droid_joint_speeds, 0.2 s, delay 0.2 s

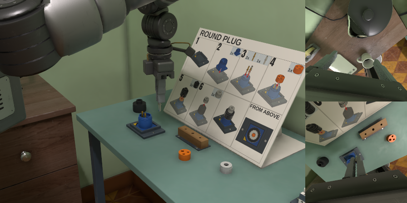R joints 107 31 -121 97 -67 12 24, 547 -268 112, 0 0 -100, -76 -65 1, 6. L joints -25 138 23 118 -58 31 147, 436 412 276, 0 0 -100, 0 -100 0, 110. Torso joints 688. Base. Camera -327 -656 502, 83 39 -39, 42 -91 -2

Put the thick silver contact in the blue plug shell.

[-0.07, -0.15, -0.02, -0.10, 0.03, 0.00, -0.21, 1.00, -0.01, -0.01, -0.01, -0.01, 0.00, 0.00, -0.01, 0.00, 0.000, 0.000, 0.000, 0.00]
